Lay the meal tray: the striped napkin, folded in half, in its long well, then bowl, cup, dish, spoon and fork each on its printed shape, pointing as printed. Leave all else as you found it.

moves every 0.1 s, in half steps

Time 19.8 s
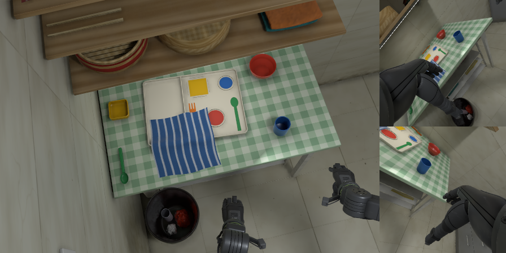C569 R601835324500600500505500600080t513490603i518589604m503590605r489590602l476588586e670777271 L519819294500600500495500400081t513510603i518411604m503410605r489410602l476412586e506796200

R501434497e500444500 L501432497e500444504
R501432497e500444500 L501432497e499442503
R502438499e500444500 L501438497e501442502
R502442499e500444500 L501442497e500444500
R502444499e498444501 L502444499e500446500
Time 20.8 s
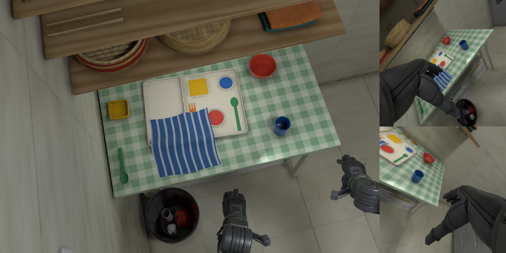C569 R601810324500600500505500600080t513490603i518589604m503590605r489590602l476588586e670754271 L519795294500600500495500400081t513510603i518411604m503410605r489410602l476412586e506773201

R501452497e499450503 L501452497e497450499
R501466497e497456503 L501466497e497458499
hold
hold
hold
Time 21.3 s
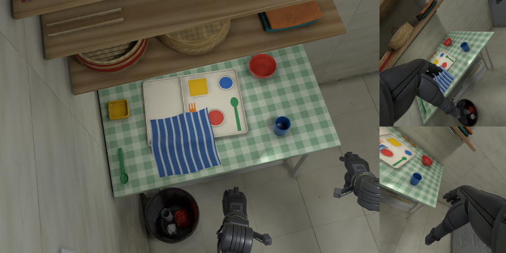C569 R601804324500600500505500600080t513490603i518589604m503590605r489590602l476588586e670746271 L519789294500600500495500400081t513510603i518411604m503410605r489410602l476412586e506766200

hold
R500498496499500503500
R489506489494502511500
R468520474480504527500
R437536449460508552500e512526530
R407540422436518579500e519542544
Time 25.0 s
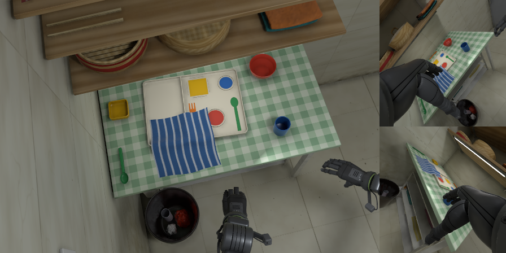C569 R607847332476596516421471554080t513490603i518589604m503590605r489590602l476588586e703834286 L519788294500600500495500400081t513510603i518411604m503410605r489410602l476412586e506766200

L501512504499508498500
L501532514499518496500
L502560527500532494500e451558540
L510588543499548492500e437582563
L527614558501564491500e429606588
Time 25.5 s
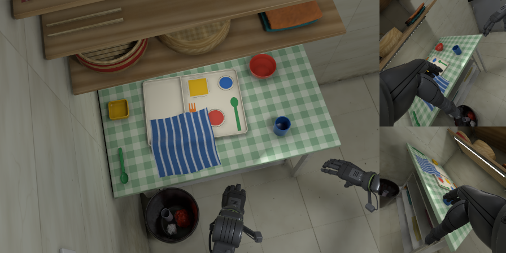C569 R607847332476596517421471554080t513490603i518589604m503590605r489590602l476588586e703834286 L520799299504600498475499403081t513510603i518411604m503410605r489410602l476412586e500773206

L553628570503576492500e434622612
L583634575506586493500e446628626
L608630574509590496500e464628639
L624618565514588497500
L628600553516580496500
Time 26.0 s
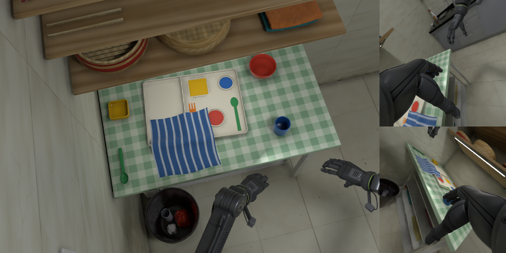C569 R607847332476596516421471554080t513490603i518589604m503590605r489590602l476588586e703834286 L538826314507600500425505435081t513510603i518411604m503410605r489410602l476412586e490798231

L618576538514568497500e510580608
L593552524512550498500e512554581
L560528511508532499500
L529512504
hold
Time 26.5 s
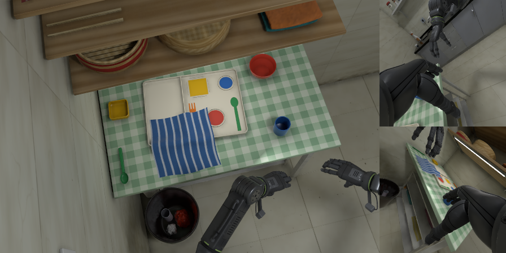C569 R607847332476596516421471554080t513490603i518589604m503590605r489590602l476588586e703834286 L553835319509600504409510459081t513510603i518411604m503410605r489410602l476412586e492810247

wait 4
L503498497
hold
L503496497
hold
hold
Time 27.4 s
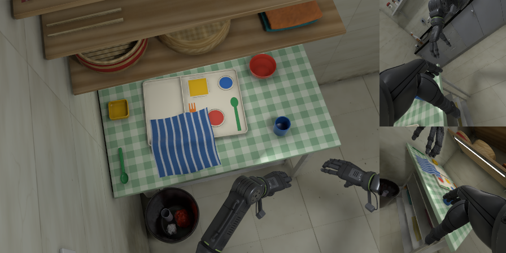C569 R607847332476596516421471554080t513490603i518589604m503590605r489590602l476588586e703834286 L553835318509600504409510460081t513510603i518411604m503410605r489410602l476412586e492810247

L501498497
hold
B502501503
B508503514
B517508530
B526512545
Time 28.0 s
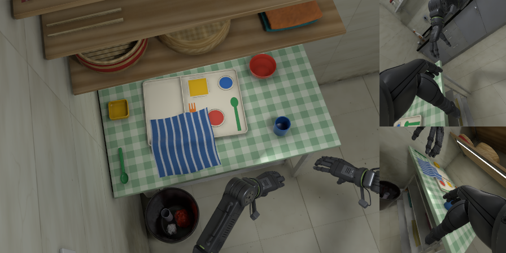C569 R598847336474595515418470549080t513490603i518589604m503590605r489590602l476588586e698834293 L545834319509600504412510454081t513510603i518411604m503410605r489410602l476412586e489810245

B533516557
B537518566
B538519569
B538519568
B535518562
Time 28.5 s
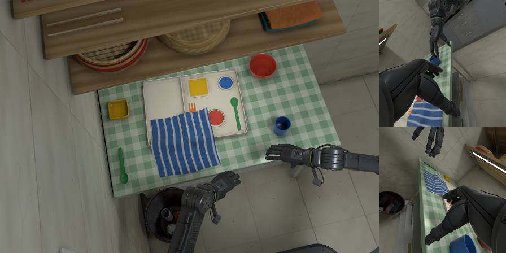C569 R557847347472596508408471527080t513490603i518589604m503590605r489590602l476588586e666834329 L509835318508600506426510434081t513510603i518411604m503410605r489410602l476412586e474809232

B529514552
B521510538
B512506522
B506502509
B508499506
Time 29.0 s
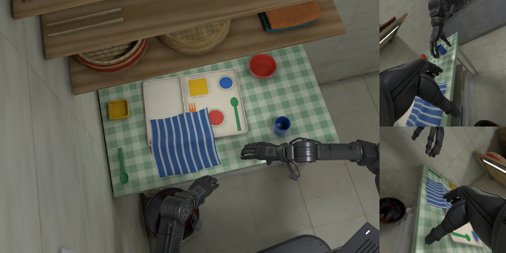C569 R539847348471596506406471518080t513490603i518589604m503590605r489590602l476588586e646834344 L495834314507599507433510427081t513510603i518411604m503410605r489410602l476412586e467809224

B516497511
B525496519
B534495525
B542494531
B548493536
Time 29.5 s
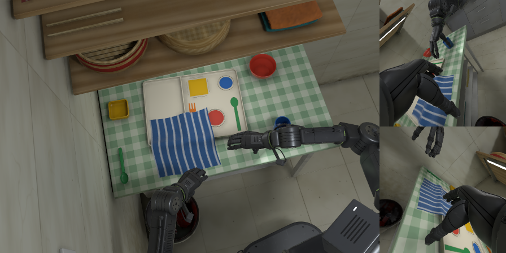C569 R526847360471596503405471510080t513490603i518589604m503590605r489590602l476588586e634834362 L485835322506600508439510421081t513510603i518411604m503410605r489410602l476412586e465810230

B552493540
B556493542
B558493543
B558493543
B557493543
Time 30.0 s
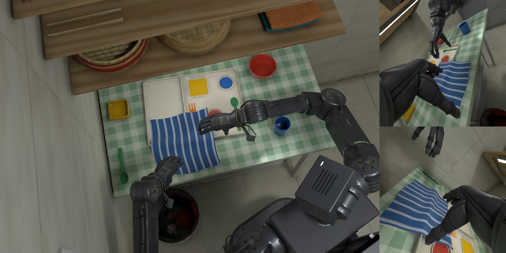C569 R499847376471596498405471494080t513490603i518589604m503590605r489590602l476588586e606834395 L465835333505600508452510413081t513510603i518411604m503410605r489410602l476412586e460810238

B554493541
B549494537
B543494533
B537495528
B529496522
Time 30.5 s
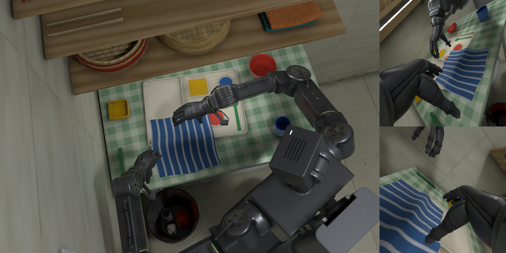C569 R477847386471596495406471482080t513490603i518589604m503590605r489590602l476588586e579834419 L448835338504600509464510407081t513510603i518411604m503410605r489410602l476412586e456809243

B520497515
B511498508
hold
hold
hold
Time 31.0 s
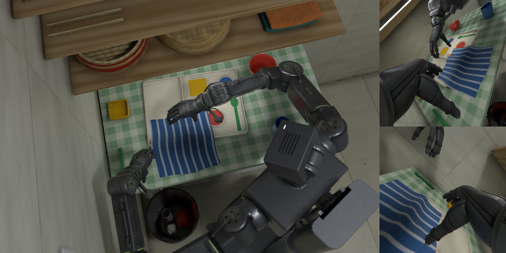C569 R473847387471596494406471480080t513490603i518589604m503590605r489590602l476588586e573834424 L445834339504599509466510407081t513510603i518411604m503410605r489410602l476412586e454809245

hold
hold
R498504505t500505501i500495501m500494500r500494500l500496502 L516508507500502500500t500495501i500505501m500506500r500506500l500504502
R492508507t500511501i500489501m500489500r500489500l500492504 L533520513500508500500t500489501i500511501m500511500r500511500l500508504
R485514512500500496500t500511501i500487501m500488500r500488500l500492504 L549534522498522501500t500489501i500513501m500512500r500512500l500508504
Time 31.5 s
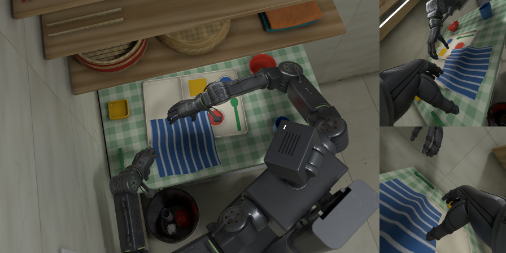C569 R472848388471596494406471480071t513497605i518581606m503582605r490582602l476582589e572834424 L448837340504600509463510407071t513503605i518419606m503418605r490418602l476418589e454810245

R481520516503500490500t500512500i500488500m500488500r500488500 L560542526496538501500t500488500i500511500m500512500r500512500l500506503
R474524521505500485500t500512500i500489500m500488500r500488500l501493503 L565548530495552504500t500489500i500511500m500512500r500512500l501508502
R470530522505500481500t500511500i500490500m500489500r500489500l501491502 L568550531495560504500t500496500i500501500m500501500r500506500l501507502
R470532522506500476500t500511500i500495500m500497500r500494500l500490501 L568550531495566504500t501482498i500509499m500505499r500506500l500508501
R469536521506500476500t500501500i500499500m500499500r500499500l500498500 L565550530495568504500t500496500i500503500m500504500e474530577
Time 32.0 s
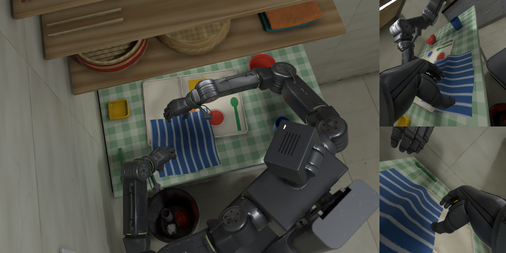C569 R466854392484599497403484480041t513513605i518567606m503568605r490567602l477570592e566832422 L461847346504600504431506428043t513486604i518432605m503429605r490431602l477429592e450818256

R475538518506500476500t500503500i500497500m500498500r500499500l500497500 L565552528496568506500t500498500i500504500e475516580
R478538515505500479500t501517496i500488498m500492499l500498500 L562552527496566506500l500501500e478506575
R485536510504500481500t500501500i500499500m500498500l500498500 L560554526497562508500e481504578
R490534506505500485500t500496500l500499500 L554554524498556505500e484498575
R495530504505500490500 L547556520498548505500e488498563
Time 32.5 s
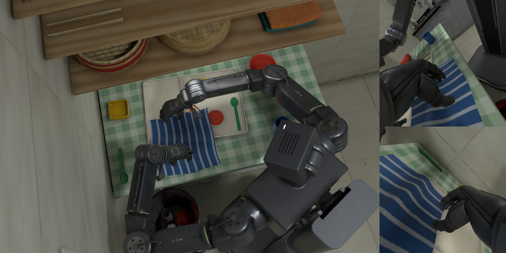C569 R462862395498600499402498479036t513516604i518564605m503565605r490566602l477568592e558830419 L472858351501600500406501465042t513488605i518433606m503433605r490433602l477431592e445820271

R499526503503500492500 L538554515500538504500e492498550
R501522502 L525548510500526504500e495500536
R500516500 L515540505e497500520
L507526502
R502504499
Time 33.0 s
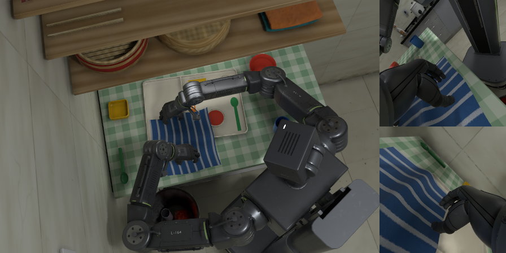C569 R462866396501600500402501479040t513513604i518565606m503566605r490566602l477568592e556831417 L476867353499600500402499479042t513488605i518433606m503433605r490433602l477431592e444820278

hold
hold
hold
hold
R504506499
R504514499
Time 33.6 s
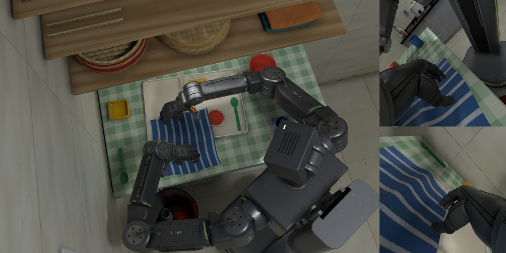C569 R462867395501600500402501479040t513513604i518565606m503566605r490566602l477568592e557831417 L476868353499600500402499479042t513488605i518433606m503433605r490433602l477431592e444820278

R504522499
R504524499500498500500
R504522499
R504520499
R502514499
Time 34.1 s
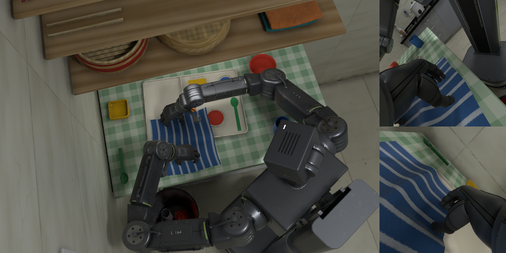C569 R462871395501600500402501478039t513513604i518565605m503565605r490566602l477568592e557834417 L476867353499600500402499479042t513488605i518433606m503433605r490433602l477431592e444820278

R503512501
R503510501500500500500
R504506500i500501500
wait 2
R503504501i500502500
hold
Rm500501501
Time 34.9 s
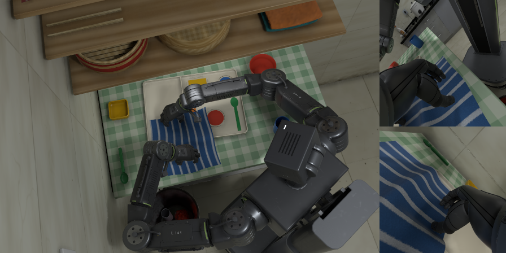C569 R462871395500600500402500478040t513513605i518566605m503565605r490566602l477568592e557834417 L476867353499600500402499479042t513488605i518433606m503433605r490433602l477431592e444820278

hold
Rt499500501
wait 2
R500506500i500499500
R495504498
R488504496
R481504495m500502501
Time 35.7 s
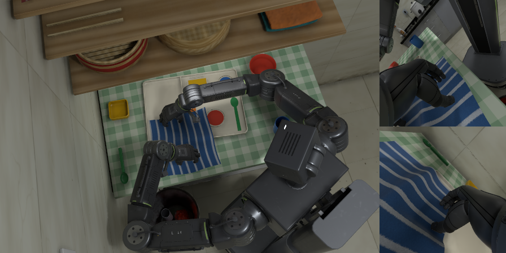C569 R461871395501600500402501478040t512512605i517566605m503565605r490566602l477568592e556834416 L476867353499600500402499479042t513488605i518433606m503433605r490433602l477431592e444820278

R476504494t500501499
R474504493m500503501
R474504493
R478502493m500504501
R481502495m500505501
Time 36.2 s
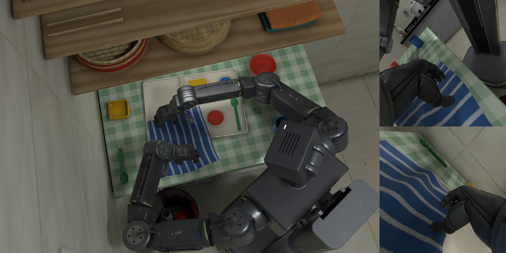C569 R455871394501600500402501478039t512513604i517565605m503564605r490566602l477568592e551833413 L476867353499600500402499479042t513488605i518433606m503433605r490433602l477431592e444820278

R485504495
R490504497i500501500
hold
Rm499504501
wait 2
Ri500502500
Ri501502500
R502494499500500500500i501501501m500503502
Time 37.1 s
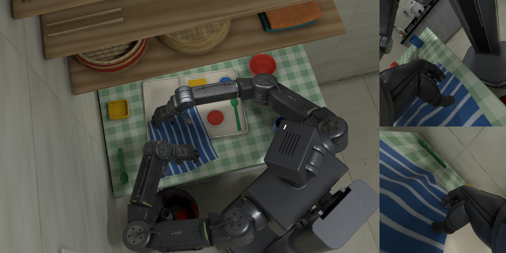C569 R453871393500600500402500478040t512513604i518566605m503566605r490566602l477568592e549832411 L476867353499600500402499479042t513488605i518433606m503433605r490433602l477431592e444820278

R502486499
R510478503499500498500
R523472504i499499500m501500500
R537476507m501497498
R542484509
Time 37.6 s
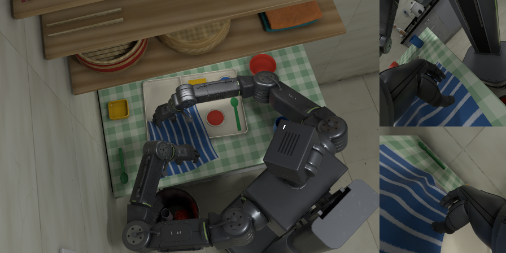C569 R456868394501600500402501478041t512513604i518566606m504568606r490566602l477568592e551831413 L476867353499600500402499479042t513488605i518433606m503433605r490433602l477431592e444820278

R540494510m500498499
R533498508
R524500506
hold
R509498501
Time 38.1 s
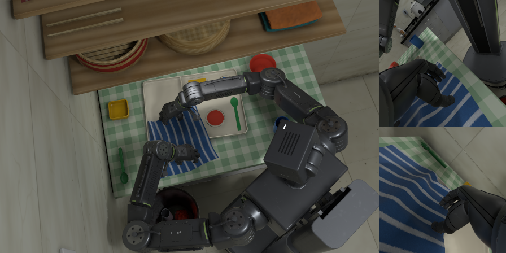C569 R462867395501600500402501478040t512513604i517566606m504566605r490566602l477568592e556832417 L476867353499600500402499479042t513488605i518433606m503433605r490433602l477431592e444820278

R504498500
hold
hold
R502502499 L500502500500498500500
R504510500500496500500 L498510501500494500500
R505516502502492499500 L496518501500490500500
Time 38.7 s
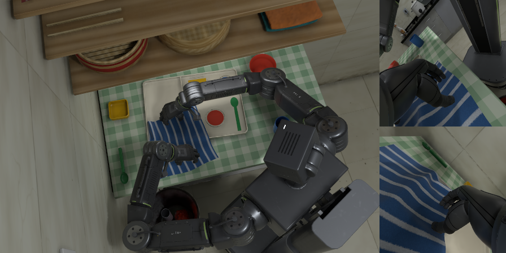C569 R462868395501600500403501477040t512513604i517566606m504566605r490566602l477568592e557832417 L476868353499600500403499477042t513488605i518433606m503433605r490433602l477431592e444820278

R505522502502488499500 L496524501500486500500
R505522502500486500500 L498524501500486500500
R504520500501488502500 L500522500500488500500
R503516501 L500518500
R503512501 L503512501500496500500
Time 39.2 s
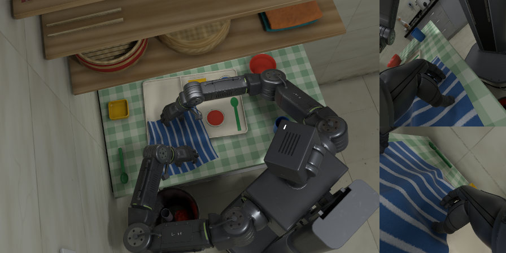C569 R463871396500600501405500470040t512513604i517566606m504566605r490566602l477568592e557834416 L475872353499600500405499470042t513488605i518434605m503433605r490433602l477431592e445821276

R503510501
R503506501 L500508500
Ri501499499 L498504501
Li500498500
hold
Rt501500501
Lt499500500
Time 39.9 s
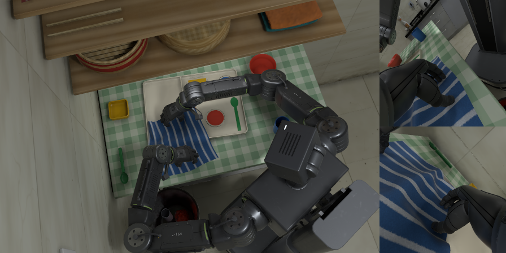C569 R463871396500600501405501470039t512514605i518565605m504566605r490566602l477568592e557834416 L475872353500600500405500469042t513488604i518434605m504433605r490433602l477431592e445822276

R503504501499500498500t501499501i500500501
Lm499500501
Rm499500501
Rt500503500i500498500m500498501r500497500l500498500 Lt499497500i500502501m499502501r500503500l500502500
Rt500506499i500495500m500495500r500495500l500496500 Lt500495500i500505500m500505500r500505500l500504500
Rm500495500r500495500 Lr500505500l500504500
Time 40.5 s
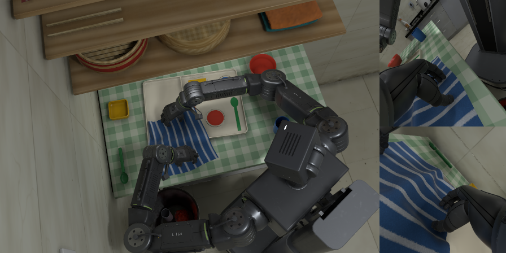C569 R463871396501600500405501470034t513516605i518563605m503563605r490563602l477565592e557834416 L475872353500600500405500469037t512485605i518435606m504434605r490436602l477434592e445822276

Rt500506500i500495500m500495500r500495500l500496500 L500504500t500496500i500506500m500505500r500505500l500504500
Rt500504500i500495500m500495500r500495500l500496500 L500502500t500496500m500505500r500505500l500504500
Rt500504500i500495500m500495500r500495500l500496500 Lt500496500r500505500l500504500
R502504499t500505500i500495500m500495500r500495500l500496500 L500504500t500496500i500502500m500505500r500505500l500504500
Ri500495500m500495500r500495500l500495500 Lt500496500m500505500r500505500l500505500
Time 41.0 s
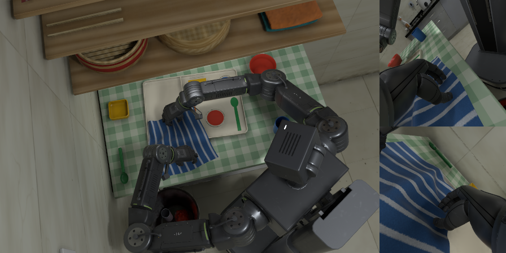C569 R463871396501600500405501470020t513522605i518556605m503555605r490555602l477559592e557834416 L475872353500600500405500469029t513479605i518435606m504440605r490444602l477440592e445822276

Rt500504500i500495500m500495500r500495500l500495500 Lt500496500m500505500r500505500l500505500
Rt500504500i500495500m500495500r500495500l500495500 L500502500t500496500m500505500r500505500l500505500
Rt500505500i500495500m500495500r500495500l500494500 Lt500496500m500505500r500505500l500506500
Rt500505500i500495500m500495500r500495500l500494500 Lt500496500m500505500r500505500l500506500
Rt500505500i500495500m500495500r500494500l500494500 L500504500t500495500m500505500r500505500l500506500
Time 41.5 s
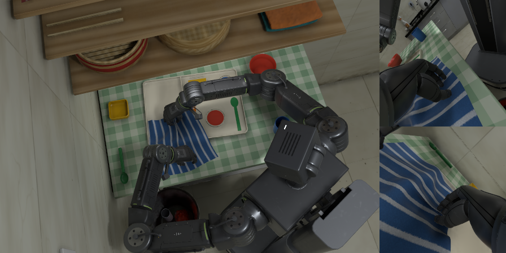C569 R463871396501600500405501470008t513528605i518549605m503548605r490548602l477550592e557834416 L475872353500600500405500469019t513474605i518435606m504448605r490452602l476449592e445822276

Rt500506500i500495500m500495500r500494500l500494500 Lt500495500m500505500r500505500l500506500
Rt500506500i500494500m500495500r500494500l500494500 Lt500495500m500505500r500506500l501506500
Rt500507499i500493499m500495500r500494500l501494500 L500502500t500495500m500505500r500506500l501506500
Rt500508499i500492498m500495500l501494500 Lt500495500m500506500r500506500l500506500
R503504501i500496498m500498499r500497499 Lt500494500m500506500l500505500
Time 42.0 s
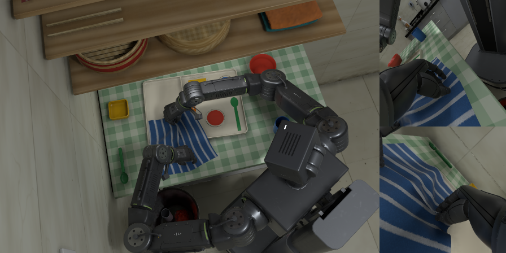C569 R463871396501600500405501470000t512531606i519544606m503542606r489539603l477541592e557834416 L475872353500600500405500469010t513468605i518435606m504456606r489460603l476458592e445822276

Rt501512496i499493497m500497498 L500504500t500493499m500506499
Rt502519493i498490496m501495497 Lt500492499m500505499
Rt503523490i498487495m501493497 Lt500492497i499505499m500501499r500493500l500495500
Lt501485494i499509498m500502498l500493500
Rt503522491 L504502500t502479491i499512497m500504497
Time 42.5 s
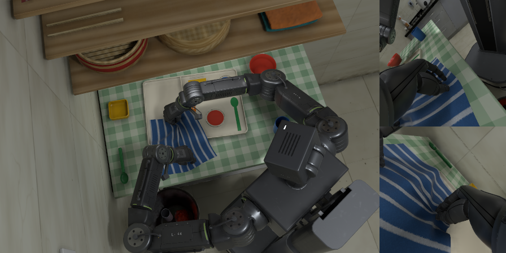C569 R462871396501600500405501470000t512532605i519543606m504542606r489538602l477540592e557834416 L475872353499600499405499469000t514459603i517440605m503460605r490456602l477455592e445821276

L504502500t502481492r500498500
hold
L502502499t500494497i500505499
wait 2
L502498499t500499499i500503500m500498501r500498500l500498500
Lt499515504i500497501m499487503r500491501l499491501
Lt499530505i500490501m499473503r500481500l499481501
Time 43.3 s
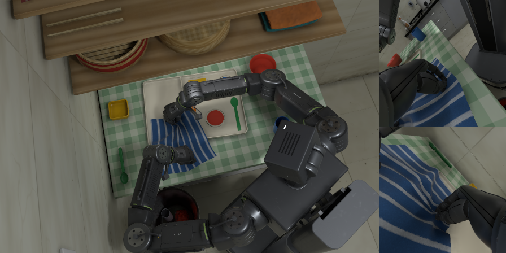C569 R462871396501600500405501470000t512532605i519543606m504542606r489538602l477540592e557834416 L475873353499600500405499469000t514457602i517443605m503457605r489449603l476447593e445822276

Lt499533504i501487501m500474502r500479500l501483500
L503498501t499529501i501486500m501481500l500487499
L503498501t500519499i501490500m501483499r500492499l501492498
L503496501t500510500i500493500m501486499
L502494499t500503500i500500501m500494500
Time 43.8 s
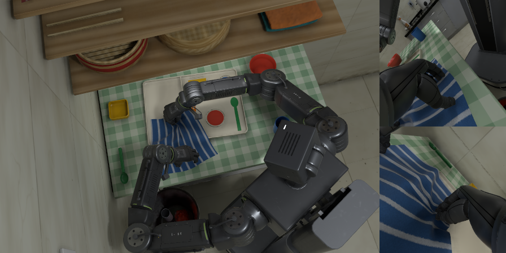C569 R463871396501600500405501470000t512532605i519543606m504542606r489538602l477540592e557834416 L475872353499600500405499469053t513492604i518427605m504426604r489430602l477429592e445822276

L502492499i500503500m500501500
L503490501m500504501
L503490501
L501490502
L501492502m500501500
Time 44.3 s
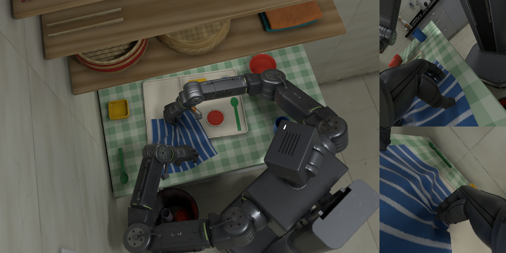C569 R463871396501600500405501470000t512532605i519543606m504542606r489538602l477540592e557834416 L475870353499600500405499469049t513491604i518430605m504430605r489430602l477429591e445821276

L501492502
L501492502
hold
L500494500
L499496503
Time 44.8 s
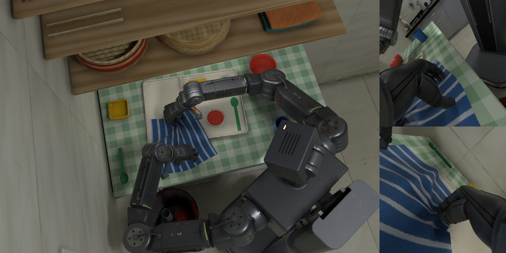C569 R463871396501600500405501470000t512532605i519543606m504542606r489538602l477540592e557834416 L475869354499600500405499469049t513491604i518430605m504430605r489430602l477429591e445821276

hold
hold
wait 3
L500504500
L500512500
L500520500
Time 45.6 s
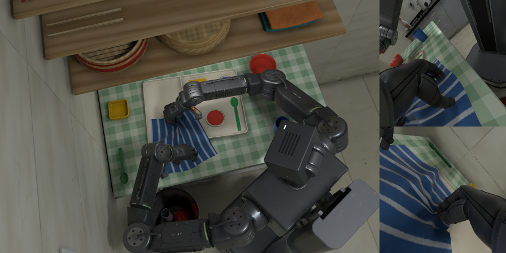C569 R463871396501600500405501470000t512532605i519543606m504542606r489538602l477540592e557834416 L474870354499600500405499469049t513491604i518430605m504430605r489430602l477429591e445821277

L503522501
L503520501
L503514501
L502512499
L500508500
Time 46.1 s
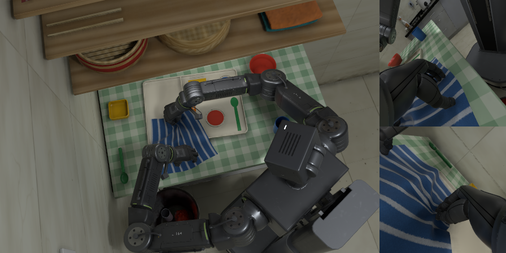C569 R463871396501600500405501470000t512532605i519543606m504542606r489538602l477540592e557834416 L475873354500600500405500469048t513492604i518431605m504431605r489430602l477429591e445822277

L500506500
Lt500499500m499499501
Li499500501
L502504499
hold
hold
Li500499500
hold
Lm500499501
L500504500500498500500
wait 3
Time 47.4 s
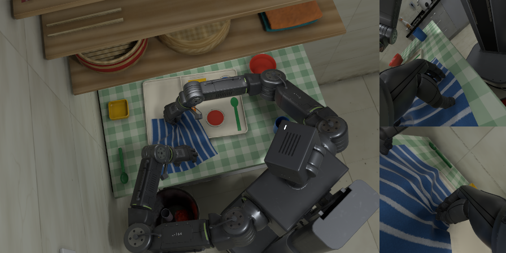C569 R463871396501600500405501470000t512532605i519543606m504542606r489538602l477540592e557834416 L474872354501600500405501469048t513491604i518430605m503430605r489430602l477429591e445822276

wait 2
Li500499499
L501504502500500500500
L500504500501500497500
hold
Li500501500
Li500501501
hold
Lt500501500
Lm499500500
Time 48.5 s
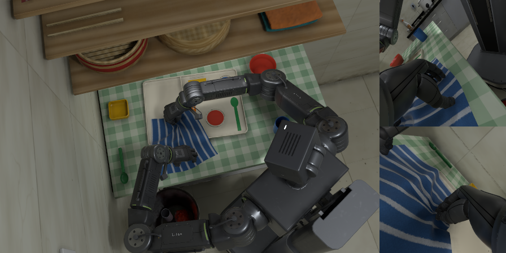C569 R463871396501600500405501470000t512532605i519543606m504542606r489538602l477540592e557834416 L474872354502600501405502469047t513491604i518431606m503430606r489430602l477429591e445822276

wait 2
L503502501t500495501i500504500m500505500r500505500l500506500
hold
L503504501t500495500i500505500m500506500r500505500l500506500
Li500505500m500506500r500505500l500506500
Li500506500m500506500r500505500l500506500
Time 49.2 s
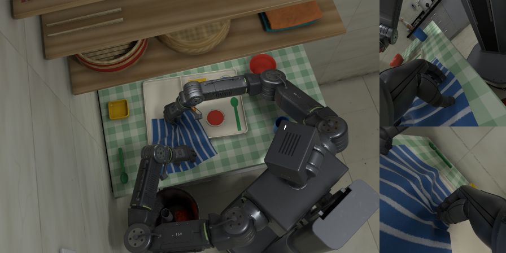C569 R463871396501600500405501470000t512532605i519543606m504542606r489538602l477540592e557834416 L474872354501600501405501469041t513490605i518437606m503436606r489437602l477437591e445822276

Lt500499500i500506500m500506500r500505500l500506500
Li500507500m500506500r500505500l500505500
Li500507500m500501500r500505500l500505500
Lt500499500i500507500m500501499r500505500l500505500
Li500507500r500505500l500505500
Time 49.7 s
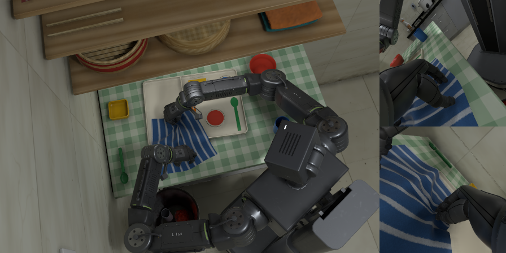C569 R463871396501600500405501470000t512532605i519543606m504542606r489538602l477540592e557834416 L475872354502600501405502469036t513490605i518445606m503438605r489445602l476446591e445822276

Li500508499r500505500l500505500
Lt500494500i500505499m500502500r500504500l500501500
R502504499 L499504498t500487498i500509497m500504499r500503500l500501500
Lt501480497i499512496m500506499r500502500
Lt501480496i499513496m500506499r500503500l501502500
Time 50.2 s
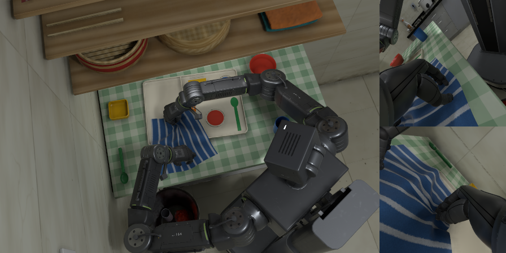C569 R462871396501600500405501470000t512532605i519543606m504542606r489538602l477540592e557834416 L474872354502600501405502469017t513479604i517456603m503443604r489450602l476449591e445822276

Lt501482496m500505499r500503500l501503500
Lt501489497i500506499m500505499r500505500l500504500
Lt499504503i501497503m500502501l500504500
Lt499504504i501498503m500502502r500505500l500504500
Lt500502502i500500501m500502501r500505500l500505500
